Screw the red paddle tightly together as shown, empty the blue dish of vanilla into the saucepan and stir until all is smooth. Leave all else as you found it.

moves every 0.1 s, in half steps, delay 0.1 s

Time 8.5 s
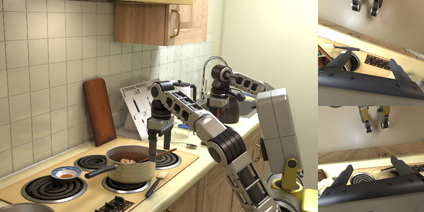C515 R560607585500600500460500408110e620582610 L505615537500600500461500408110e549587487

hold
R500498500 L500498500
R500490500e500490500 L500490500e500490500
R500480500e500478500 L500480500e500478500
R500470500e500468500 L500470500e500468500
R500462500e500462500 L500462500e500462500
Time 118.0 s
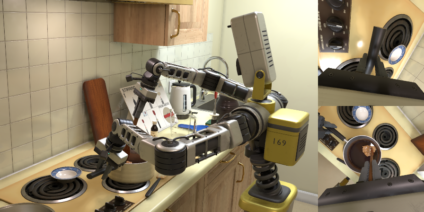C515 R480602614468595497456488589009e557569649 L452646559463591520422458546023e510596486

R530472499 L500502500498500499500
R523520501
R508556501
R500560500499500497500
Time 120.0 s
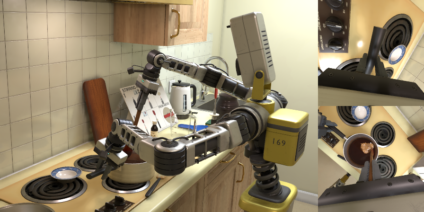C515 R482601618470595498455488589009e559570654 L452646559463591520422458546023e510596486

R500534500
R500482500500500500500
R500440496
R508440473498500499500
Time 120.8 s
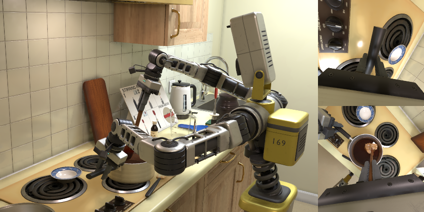C515 R485596608470595495455491589009e558566649 L452646559463591520422458547023e510596486

R519500441494500498500
R516500453494500500500
R512500464e494508489
R509500476496500499500
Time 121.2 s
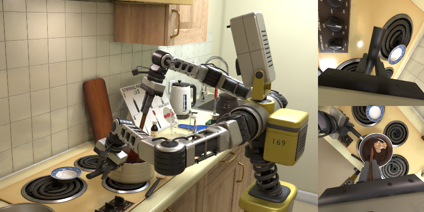C515 R489596597471595491455495589009e557566646 L452646559463591520422458547023e510596486

R508500480
R506500485498500499500
R502500490
hold
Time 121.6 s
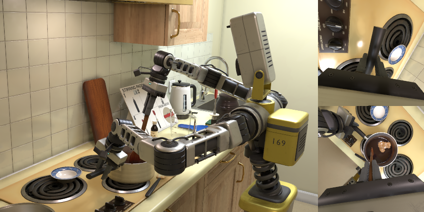C515 R491596593472595489455497589009e557566644 L452646559463591520422458547023e510596486

R501500498
hold
hold
hold
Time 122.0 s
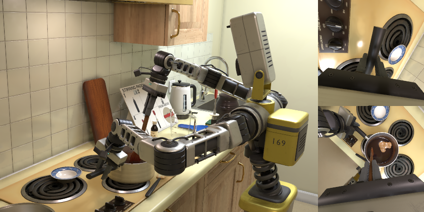C515 R491596592472595489455497589009e557566644 L452646559463591520422458547023e510596486

R484506524502500501500
R470510549506500502500
R465508557505500504500
R466502555505500504500
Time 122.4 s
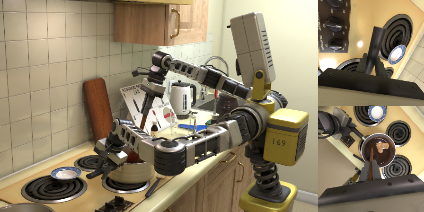C515 R487597599471595492455494589009e557567646 L452646559463591520422458546023e510596486

R467500556507500505500
R467500556507500505500
R466502555507500503500
R467506552506500502500
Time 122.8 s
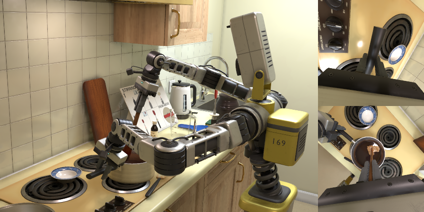C515 R480597611468595495455489589009e557568646 L452646559463591520422458546023e510596486

R479530531
R493554512501500503500
R499554502
R500536500
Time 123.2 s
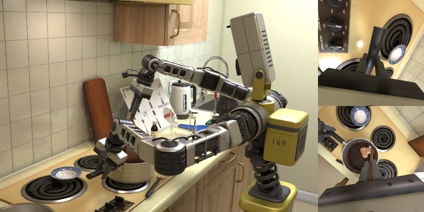C515 R476604616466594498456486589009e557572650 L452645559463591519422458546023e510596487

R498494499
R496456499
R501454492
R508474486
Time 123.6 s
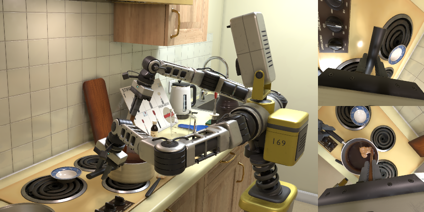C515 R476600616467594497456487589009e557569647 L452646559463591520422458547023e510596486

R506518490498500499500
R501550496
R499554502
R500532500
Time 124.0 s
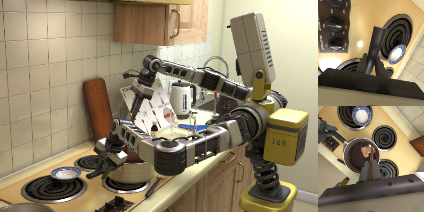C515 R477604615467594497455487589009e557572650 L452646559463591520422458547023e510596487

R498490499
R497456497
R499452476498500499500
R502474458496500500500
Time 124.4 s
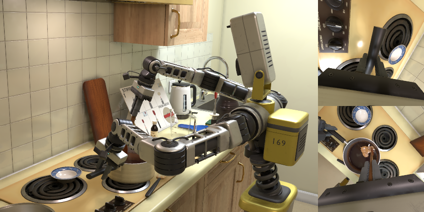C515 R477600614468595497456488589009e557568646 L452646559463591520422458547023e510596486

R500518468
R498552489
R500554500
R502534501
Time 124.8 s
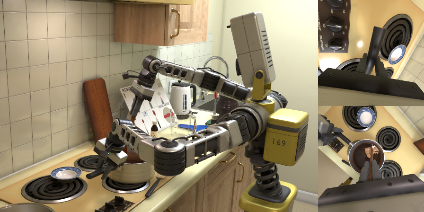C515 R477604608467594495456489589009e556571647 L452646559463591520422458547023e510596487

R498496499
R498458499
R515454500500500496500
R536468501
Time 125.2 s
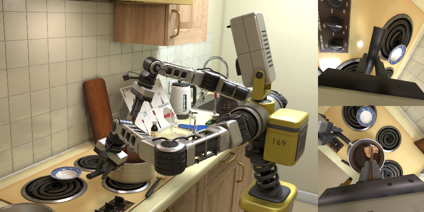C515 R478600608468595495455490589009e556568645 L452646559463591520422458547023e510596486

R543486504500500496500
R542500503
R526528499
R509554499501500498500
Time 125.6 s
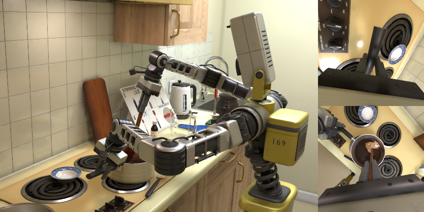C515 R486598609470595495455491589009e559568653 L452646559463591520422458547023e510596486

R500554500
R499532502
R497488501
R492452499
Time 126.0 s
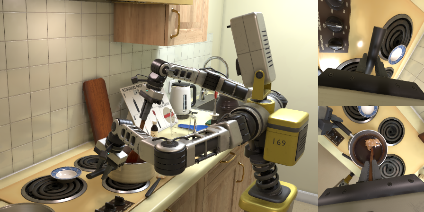C515 R487605609471595495455491589009e558571654 L452646558463591520422458546023e510596486

R477452489499500502500
R465476480499500504500
R472520485499500504500
R487550495
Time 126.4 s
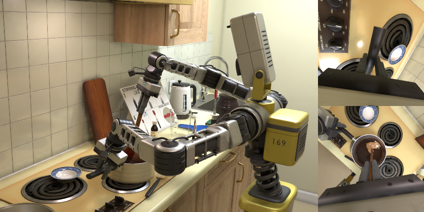C515 R482598606470595494455491589009e557568646 L452646559463591520422458547023e510596487

R497554503
R502532501
R500492500
R496458499
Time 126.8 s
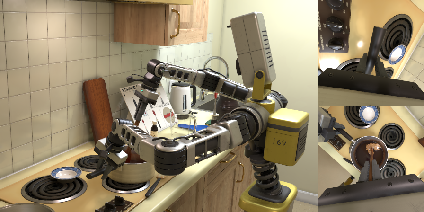C515 R482605606468594494455491589009e557571649 L452646558463591519422458546023e510596486

R493454484
R496474473497500501500
R497518480
R498552495
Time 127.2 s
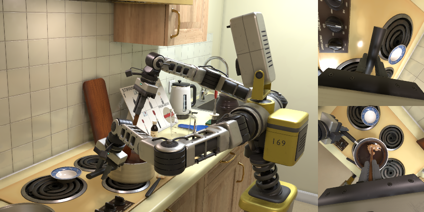C515 R481598602469595493455492589009e556568644 L452646559463591520422458547023e510596487

R499554502
R499534502
R497496501
R498460499
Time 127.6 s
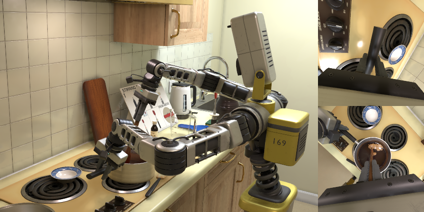C515 R481605602468594492455493589009e556570646 L452646558463591520422458546023e510596486

R514456482499500497500
R535468464497500497500
R538486463497500497500
R531496471495500496500
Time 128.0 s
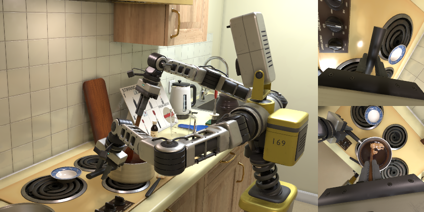C515 R486597597470595491455494589009e557567644 L452646559463591520422458547023e510596486

R522500481
R516500487499500497500
R511500489
R507500492
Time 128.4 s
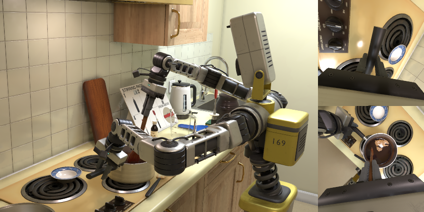C515 R490597593472595490455497589009e557566645 L452646559463591520422458547023e510596486

R503500497498500499500
R501500498
hold
hold
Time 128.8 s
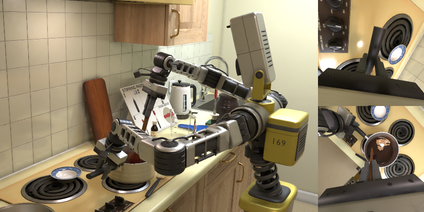C515 R491597592472595489455497589009e557566645 L452646559463591520422458547023e510596486

hold
R475502509501500503500
R450504517502500505500
R440504522503500508500
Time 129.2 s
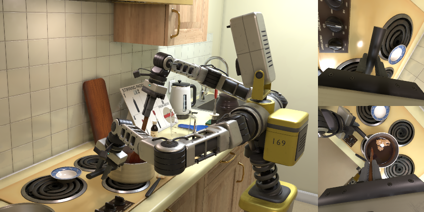C515 R487597594471595489455497589009e556567642 L452646559463591520422458547023e510596486

R444506521
R466528515
R492552505501500503500
R504552506
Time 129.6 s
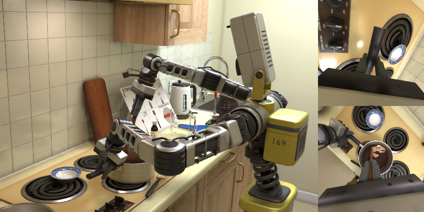C515 R478602597469595491455494589009e555570639 L452646559463591520422458547023e510596486

R509530505
R508488507
R502454507503500497500
R486452508
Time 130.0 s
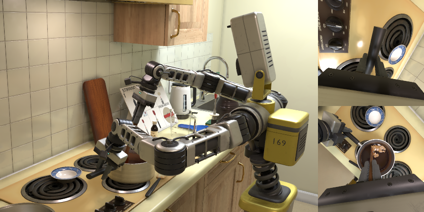C515 R480603598468594491455494589009e556569641 L452646559463591520422458547023e510596486

R478476506501500503500
R483520504
R494550504
R503550503500500500500
